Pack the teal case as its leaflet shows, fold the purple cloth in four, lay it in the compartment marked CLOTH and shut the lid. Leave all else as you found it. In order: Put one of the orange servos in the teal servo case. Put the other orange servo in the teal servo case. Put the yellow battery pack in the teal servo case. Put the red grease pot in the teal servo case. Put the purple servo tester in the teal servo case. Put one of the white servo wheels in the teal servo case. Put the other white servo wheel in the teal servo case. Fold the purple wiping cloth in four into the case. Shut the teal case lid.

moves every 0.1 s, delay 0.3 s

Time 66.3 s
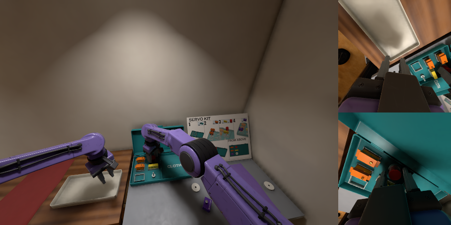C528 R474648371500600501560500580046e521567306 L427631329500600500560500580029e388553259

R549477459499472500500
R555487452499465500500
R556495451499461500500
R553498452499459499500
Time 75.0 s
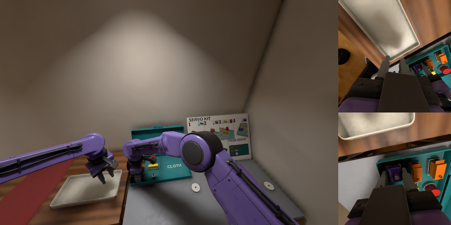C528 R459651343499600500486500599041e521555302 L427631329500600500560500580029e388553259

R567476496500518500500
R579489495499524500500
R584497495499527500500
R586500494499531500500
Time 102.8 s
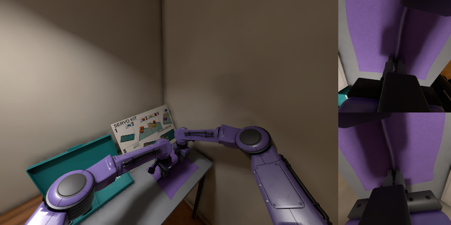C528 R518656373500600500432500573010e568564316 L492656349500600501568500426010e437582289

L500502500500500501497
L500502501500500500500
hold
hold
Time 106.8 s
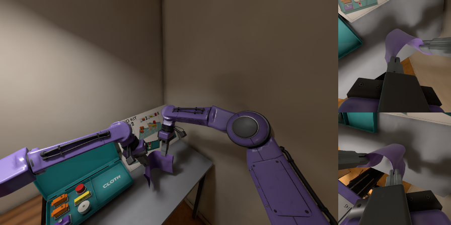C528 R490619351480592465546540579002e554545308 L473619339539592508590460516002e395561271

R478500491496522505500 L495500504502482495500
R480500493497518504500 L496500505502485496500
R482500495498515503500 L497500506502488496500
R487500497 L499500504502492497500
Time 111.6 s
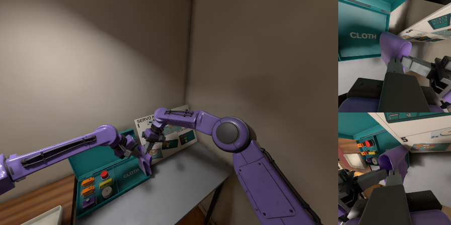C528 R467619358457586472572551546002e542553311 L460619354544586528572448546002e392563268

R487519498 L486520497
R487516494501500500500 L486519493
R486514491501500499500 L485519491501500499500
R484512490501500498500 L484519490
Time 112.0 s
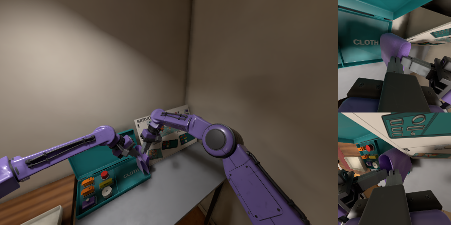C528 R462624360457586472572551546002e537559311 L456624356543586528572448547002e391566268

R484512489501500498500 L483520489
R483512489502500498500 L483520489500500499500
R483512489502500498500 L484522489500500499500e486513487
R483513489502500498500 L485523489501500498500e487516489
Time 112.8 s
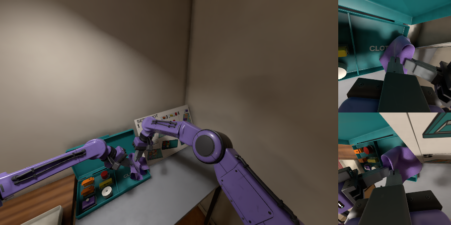C528 R452633354460588474574548548002e530561310 L446637350545584529571446546002e382573261

R476521485 L480528487501500499500
R476521484501500499500 L480527486
R482516488501500499500 L484520489
R489509493
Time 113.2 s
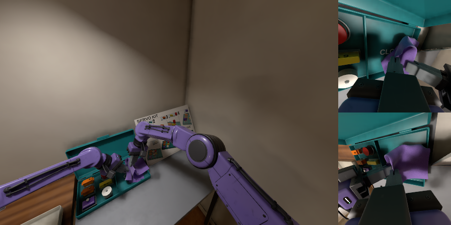C528 R446638350462589475575545548002e524565308 L441645347546583530570445545002e379577257

hold
hold
hold
hold
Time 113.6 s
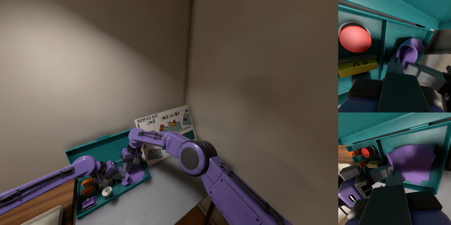C528 R440643346463590476575544549002e521568306 L436651343547583531570444545002e377579254

R500500499500500500514 L500500501500500499514
R501500499 L499499501
L496493498
L492485495
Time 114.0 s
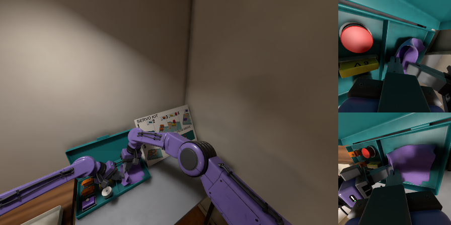C528 R440643346463590476575544549002e520568306 L436651343547583530570444545008e377579254

L485475490
R500499499 L480466487e488492477
R499495498 L475458483498500503500
R498489498 L472453481496500505500
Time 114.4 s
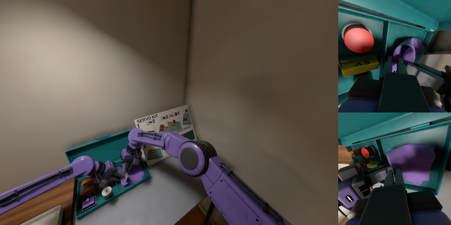C528 R440643346463590476575544549016e520567306 L434649343547583530569444545016e376577252

R497482498 L471451481494501509500
R498476499 L473454482493501511500
R501474500501500498500 L478460485492501512500
R504476502502500497500 L482468488492500511500
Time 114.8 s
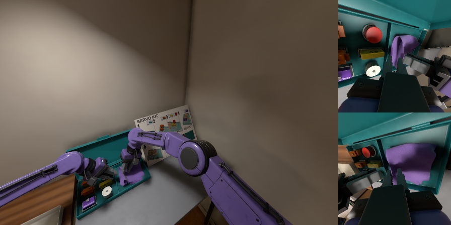C528 R440641346463590476575544549016e521566306 L427637338545585529571447546016e372573244

R504483502 L489479493494500508500
hold
R501497500500500499500
hold
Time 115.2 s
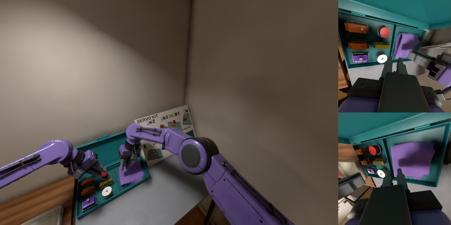C528 R440634346465591477576542549016e521562305 L420624333535591522577459549016e373566242

hold
R500500500
hold
hold
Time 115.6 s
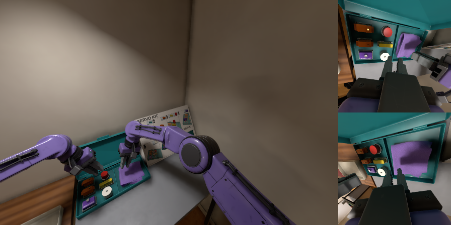C528 R441632346466591478577541549016e521561305 L419623333532593520578462550016e373565242

hold
R514490507502500498500 L497488500498509505500e505496509
R530481514504500494500 L495476500495518509500e511490518
R552476521507500490500 L493469505494527513500
R567480521509500486500 L494470510494531515500
R577490519510500483500 L494476515495533517500
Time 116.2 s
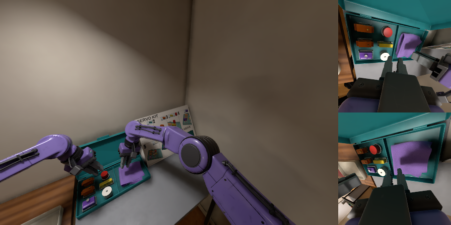C528 R442632347467592478577540550016e522559305 L418621332531593518580464547016e374565244

R581499515511500482500 L494481519496533517500
R579506512511500482500 L493485521498533518500
R575508509510500484500 L493487522499532518500e526494529
R565507507508500487500 L494488523501532518500
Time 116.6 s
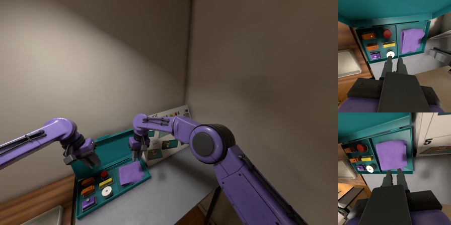C528 R462626353480597488582524553016e530546303 L416612336519598504596481520016e381559255

R554506506505500490500 L494489524503532518500
R536504504503500494500 L495489525505533517500
L494490526506533517500
L495489527507533516500
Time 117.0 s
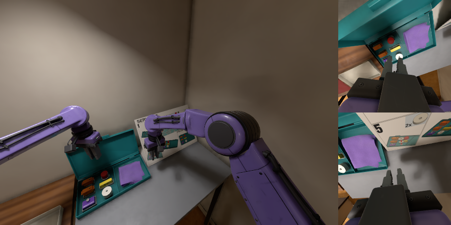C528 R484628356496600498584505554016e536537299 L414608342501600499599499485016e389557263

L494488528509532515500e506505509
L495487531510532514500e503507506
L496486533512532513500e500509505
L497485536512531512500e500509503
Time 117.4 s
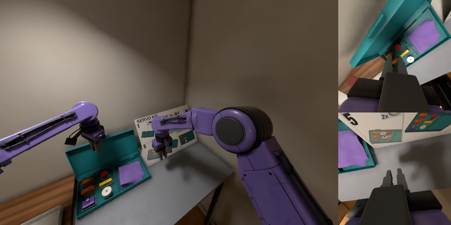C528 R491629357499600500584501554016e538536298 L412604351484598508586518452016e394557267

L497484536512529510500e500508503
L498488527509520507500e500506502
L499493516506512504500
hold
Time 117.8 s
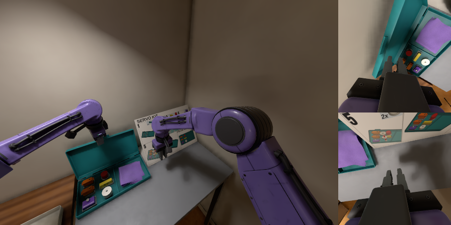C528 R491629357500600500584500554016e538536298 L411600361477594526561535429016e394559269

hold
hold
hold
R483504498500500502484
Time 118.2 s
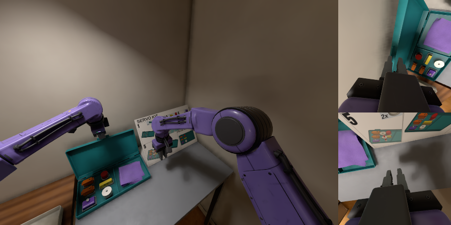C528 R491629357500600500584500554016e538536298 L411598366477591535549542424016e394560269

R464508497501500504500
R441513495502500508500
R427516495503500511500 L499500500
R419518494503500514500
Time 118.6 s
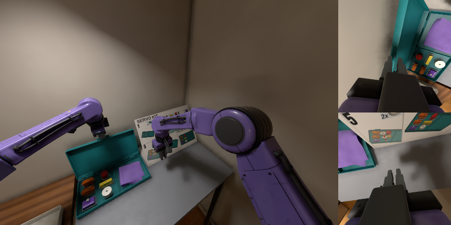C528 R489629357499600500584501554000e536537299 L410598366477591535549542424016e394560269

R415518493504500516500
R414519493504500517500e471536505
R416521493504500517500e474542507
R427529492503500515500e479546509
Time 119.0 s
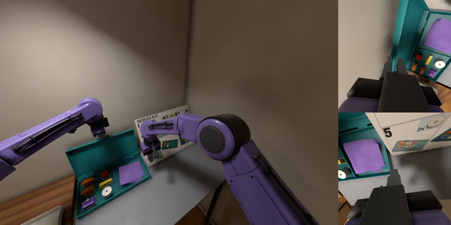C528 R467634355488599502584509554000e526545300 L411598366477591535549542424016e394560269

R442536492503500512500e482546508
R461539493502500508500e487541506
R476534494e493533505
R488513495501500503500
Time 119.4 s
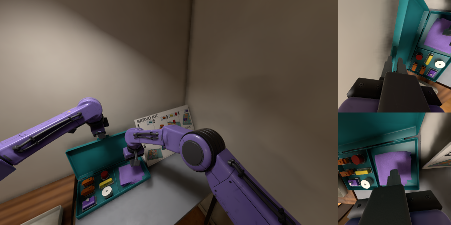C528 R442641353472596506581520555000e518559302 L411598366477591535549542424016e394560269

R497490494
R506475484
R514475472
R519490463
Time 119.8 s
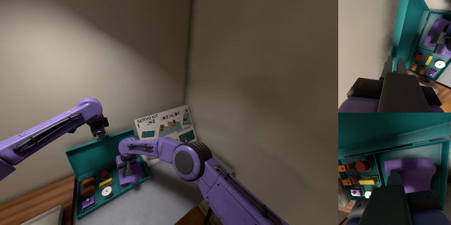C528 R434651351467594507580524555000e517566303 L411598366477591535549542424016e394560269

R519508463
R515523472
R509527484
R506510494
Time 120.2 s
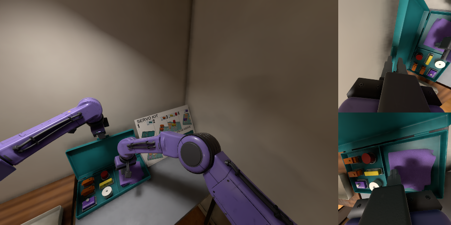C528 R438644343466594508580524555000e521553301 L410598366477591535549542424016e394560269

R506486500
R514461506499500497500
R526449510499500494500
R545454518498500489500
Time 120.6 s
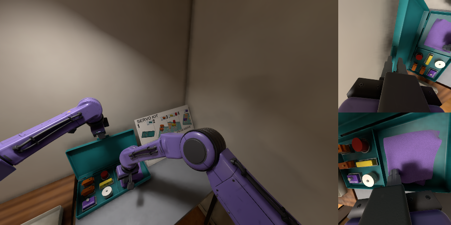C528 R441651338467594507580524555000e521551300 L411598366477591535549542424016e394560269

R562465524497500486500e532479503
R575477529496500484500e531484504
R581484531495500483500
R581487530496500483500
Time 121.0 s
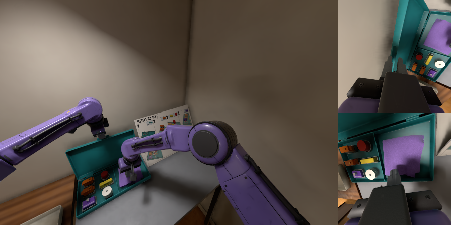C528 R450637341473596507581519555000e529542300 L411598366477591535549542424016e394560269

R576489528496500484500
R567491524497500487500
R555493521498500491500
R537495514499500494500
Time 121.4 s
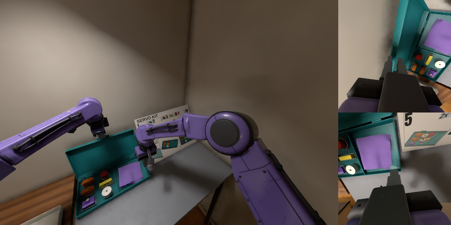C528 R474631350489599502584508554000e538538301 L410598366477591535549542424016e394560269

hold
hold
hold
hold
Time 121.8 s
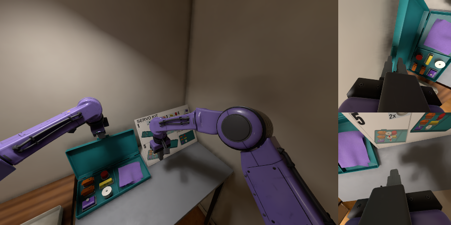C528 R490629357499600500584501554000e543537301 L410598366477591535549542424016e394560269

hold
R500500500500500500540 L501500500500500500520
R500500500500500500540 L500500500
R500500500500500500540
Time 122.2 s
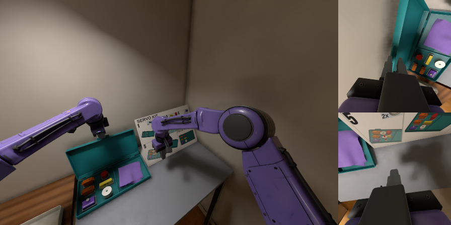C528 R491628357500600500584500554000e543537301 L411598366477591535549542424016e394560269

R500500500500500500513
hold
hold
L499505502
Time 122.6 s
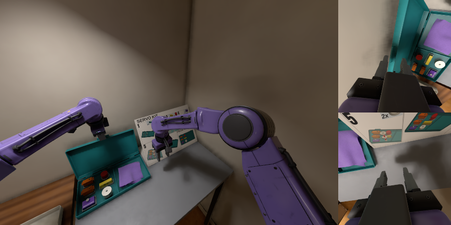C528 R491628357500600500584500555050e543537301 L410598366477591535549542424036e394560269

L496515506
L493525510501499500500
L492530512
L496524505
L506511491503500502500
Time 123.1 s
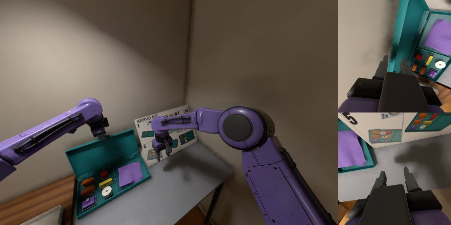C528 R491628357500600500584500554050e543537302 L410600367477591535549542424036e394562270

L515499477505500503500e482497483
L522493466507500504500e478493477
L526494460508500505500e478494476
L528498456508500505500
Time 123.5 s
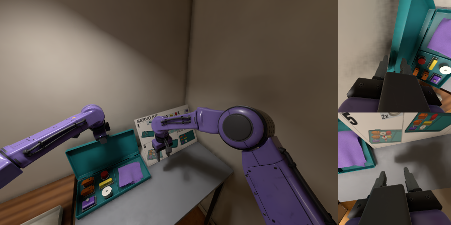C528 R491629357500600500584500554050e543537301 L409607368476590537549544425037e392563268

L531503453509500506500
L533509450509500506500
L534516448510500507500e489496484
L534523448510500507500e493499490
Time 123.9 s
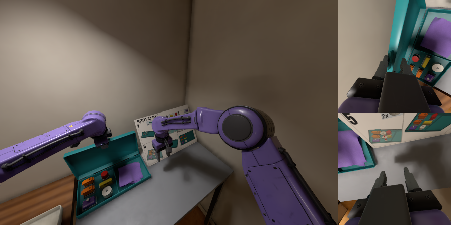C528 R491629357500600500584500554050e543538301 L417605356471585545547553429036e385561261

L533531450511500507500e498502498
L530538455511500507500e504503506
L526543461511500507500e508505513
L521546468511500508500e512509520
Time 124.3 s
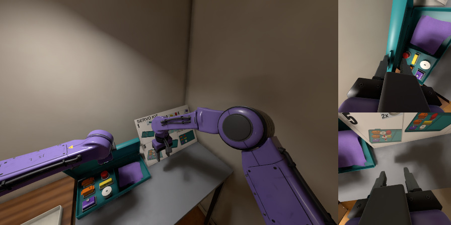C528 R491629357500600500584500555050e543537302 L428610340465576554542564436036e383560257

L517546475511500507500e516513524
L513546480510500507500e517516526
L510544485509500506500e519519526
L507542489509500506500e518521525
